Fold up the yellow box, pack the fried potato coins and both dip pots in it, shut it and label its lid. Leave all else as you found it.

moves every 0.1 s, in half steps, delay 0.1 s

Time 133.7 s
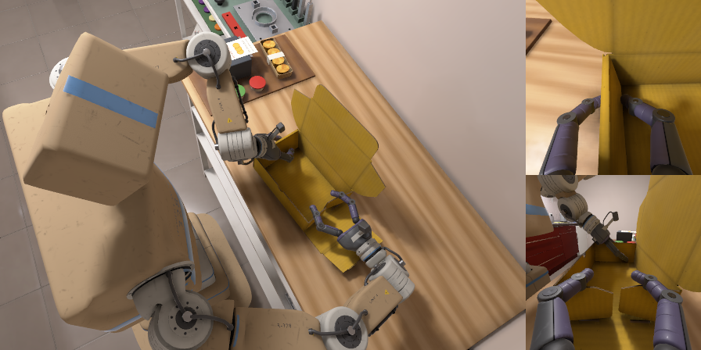C564 R558716336440507580580500560056t500462646i500535646e548679253 L535728386561566544559498420017t500517645i500484646e481646392

L494496505509500491500t500496499
Lt500496499
hold
Lt500496499i500508497
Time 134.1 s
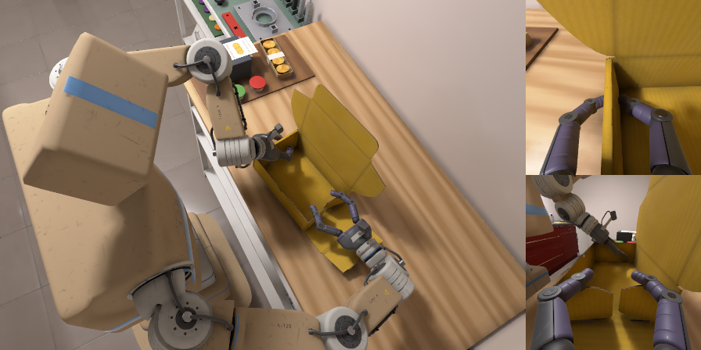C564 R558716336440507580580500560056t500462646i500535646e548679253 L534727386562563547560500420012t500514644i500486645e481646388

hold
hold
Li500508497
hold
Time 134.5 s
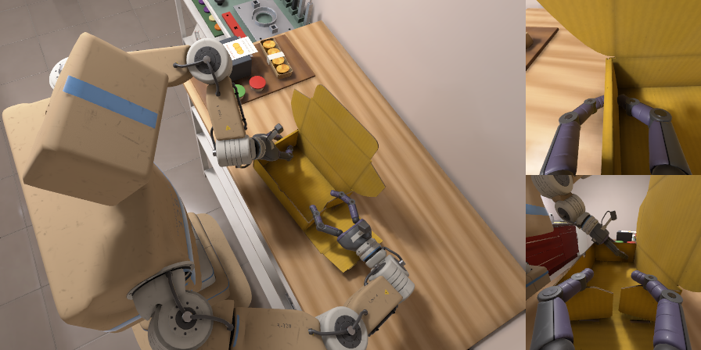C564 R558716336440507580580500560056t500462646i500535646e548679253 L534727386562563547560500420010t500513644i500487645e481647388

L495506503500504496500
L495514504
L495520504501504497500i500509498
L495526504i500509497
hold
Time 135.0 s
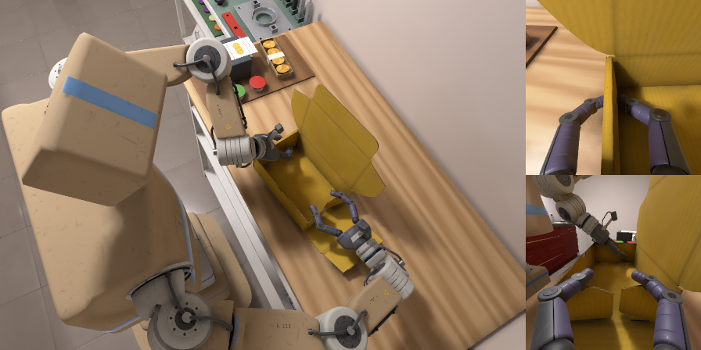C564 R557716336440507580580500560056t500463646i500535646e548679253 L534728386561564546560501420009t500512644i500487645e481647389

L498522505t500498500
hold
hold
hold
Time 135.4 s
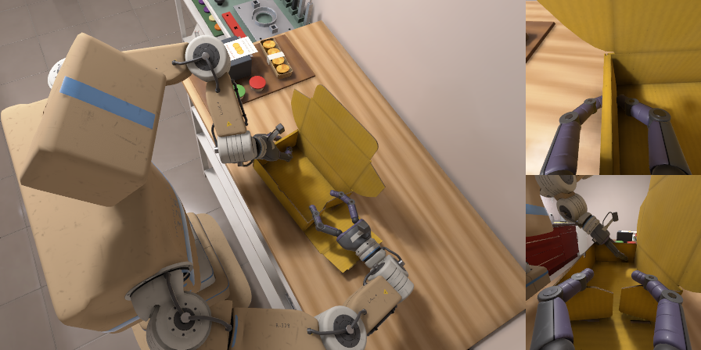C564 R557716336440507580580500560056t500463646i500535646e548679254 L534729386560566545560501420009t500512644i500486646e481646390

Lt500498499
Rt500501500
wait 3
L497518508
L497516508e505512478
hold
hold
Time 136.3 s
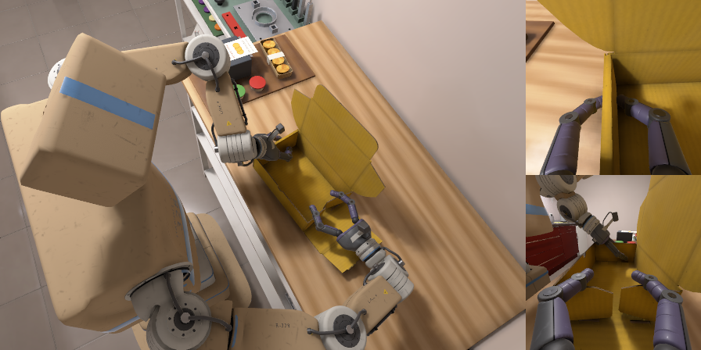C564 R557716336440507580580500560056t500463646i500535646e548680254 L534729386560566545559501419009t500512644i500486646e481646390

hold
hold
L498514505
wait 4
L497512508
hold
hold
L498510505
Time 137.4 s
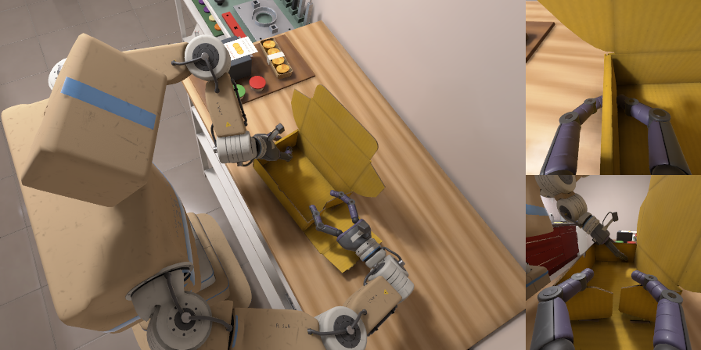C564 R557716336440507580580500560056t500463646i500535646e548680254 L534728386560566545559501420009t500512644i500486646e481645389

hold
hold
Lt500496498i500513495
Lt500495498i500514494
Lt500494498i500515494
hold
hold
Lt500493497i500518493
Lt500492497i500519492
Lt500491496i500520491
hold
hold
Lt500488495i500524489
Lt500488494i500525488
Lt500487494i500526487
hold
hold
Lt500489495i500523489
L496508506t500491496i500521491
Lt500492497i500519492
Li500518492
Lt500493497i500517493
hold
Li500516493
L498506505t500494497
hold
hold
L498504505
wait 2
L498502505i500515494
